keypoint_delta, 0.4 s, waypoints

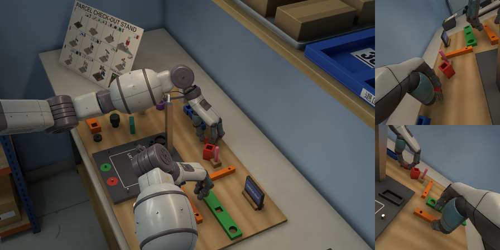R 38 988 824, 6 100 3, 90 -6 44, 33, tips 21 32 154, 30 85 154, 5 84 154. L 101 1023 1119, 5 100 -3, -84 6 54, 13, tips 22 -41 153, 30 -75 154, 6 -74 155. Base. Camera 1057, 2 65 76, 100 -3 0

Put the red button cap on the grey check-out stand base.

R500500501495501497504500501t500500500i500500500m500500500 L498495500511499493489501507t500491498i500504499m501504499 B500500500
